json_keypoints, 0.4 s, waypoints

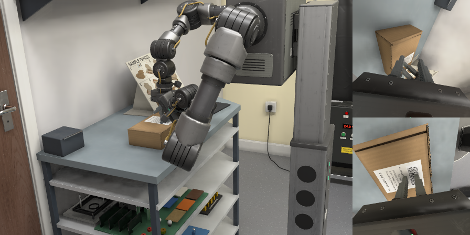R 481 -42 81, 1 6 -100, -100 2 -1, 18. L 441 73 133, 76 -36 -54, 58 -1 82, 36. Base. Camera -297 1376 628, 43 -84 -32, -90 -44 -5
{"right": {"points": [480.2, -49.3, 200.9, 500.5, -42.5, 81.3, 462.4, -41.9, 80.9]}, "left": {"points": [350.0, 115.6, 197.7, 457.6, 72.4, 155.7, 425.3, 73.1, 109.8]}, "base": [0.0, 0.0, 0.000]}

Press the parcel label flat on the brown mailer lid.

{"right": {"points": [480.9, -49.6, 195.2, 500.9, -42.8, 75.5, 462.8, -42.2, 75.3]}, "left": {"points": [371.5, 142.3, 209.3, 478.3, 99.1, 165.4, 445.2, 99.8, 120.1]}, "base": [-0.1, 0.0, 0.000]}
